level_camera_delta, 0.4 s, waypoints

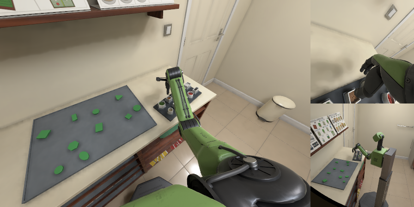R 91 494 578, 1 100 0, 8 0 100, 52, tips 15 13 124, 24 80 126, 6 80 125, -10 40 66. Base. Head -18 48. Camera 592, 0 74 67, 100 0 0

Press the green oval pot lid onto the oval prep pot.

R367500489500457502501t500499500i500500500m500500500r500500500 B500500500 E501500
